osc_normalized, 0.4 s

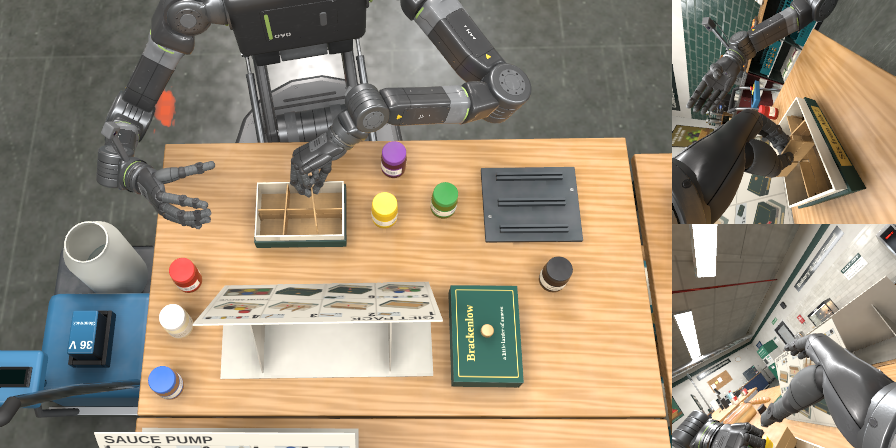R 481 -224 250, 10 99 5, 91 -11 41, 96, tips 15 -12 123, 21 106 124, 4 106 125, -13 107 122, -28 104 102. L 447 -34 94, 46 -13 -88, 9 99 -10, 0, tips 15 -39 124, 24 -53 125, 7 -53 125, -10 -42 56, -22 -42 51. Base. Camera 1119 -21 1530, -38 1 -93, 16 99 -5

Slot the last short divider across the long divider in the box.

[0.000, 0.002, 0.000, 0.000, 0.000, 0.000, -1.00, 0.000, 0.000, 0.000, 0.000, 0.000, 0.000, 0.000, 0.000, 0.000, 0.000, 0.000, 0.000, 0.000, 0.000, 0.000, 0.004, 0.022, -0.053, 0.006, 0.000, -0.171, 1.00, 0.010, 0.006, -0.002, 0.000, 0.000, 0.000, 0.000, 0.000, 0.000, 0.001, -0.005, -0.006, 0.000, 0.000, 0.000, 0.000, 0.000, 0.000]
